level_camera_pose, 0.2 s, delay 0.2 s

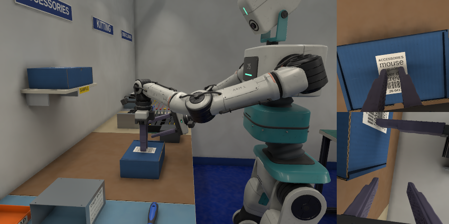R -79 321 1089, -94 32 8, -32 -95 3, 60. L -102 362 953, -1 100 0, 8 0 100, 24. Base. Camera 449, 0 21 98, 100 -1 0
R480580522406532508468405503060 L475591488499600500508500600024 B500500500

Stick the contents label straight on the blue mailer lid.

R476579532403524508476403502060 L478588488500600500509500600024
